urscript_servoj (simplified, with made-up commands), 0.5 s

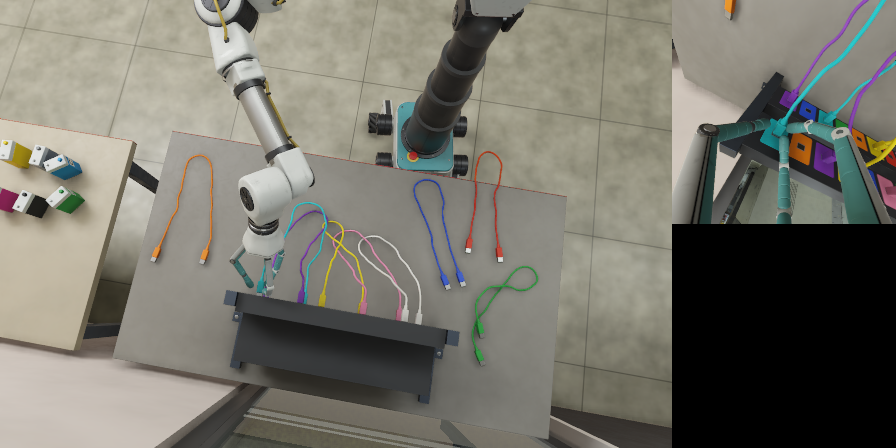R joints 44 70 -59 101 48 -54 -42, 657 -504 182, 55 -10 -83, 16 99 0, 21, tips 0 -30 199, 11 4 198, -8 5 198. Torso joints 543. Base. Camera 713 -331 1218, -20 -1 -98, -3 100 0
servoj([0.7664, 1.2275, -1.0358, 1.7597, 0.8364, -0.9462, -0.7389])
rq_move(224)
set_thumb([0.000, -0.030, 0.199])
set_index([0.011, 0.004, 0.198])
set_middle([-0.008, 0.005, 0.198])
set_torso([0.543])
set_base([0.000, 0.000, 0.0000])

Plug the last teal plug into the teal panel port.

servoj([0.6962, 1.2951, -1.0379, 1.8280, 0.7795, -0.8643, -0.6844])
set_base([0.000, 0.000, -0.0001])
